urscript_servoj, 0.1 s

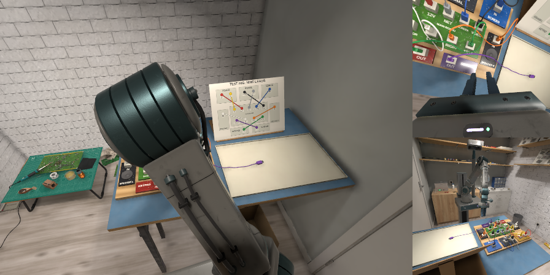R joints -53 27 -51 130 30 16 -39, 501 20 947, 33 -17 -93, 28 -92 27, 23. Torso joints 534. Base. Head -16 43. Camera 3 128 1551, 70 -20 -68, -28 -96 0
servoj([-0.9210, 0.4702, -0.8922, 2.2676, 0.5298, 0.2793, -0.6816])
rq_move(202)
set_torso([0.534])
set_base([0.000, 0.000, 0.0000])
set_head([-0.2809, 0.7471])

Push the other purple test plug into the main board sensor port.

servoj([-0.8916, 0.5087, -0.9337, 2.2148, 0.4191, 0.3803, -0.7505])
set_base([0.000, 0.000, 0.0003])
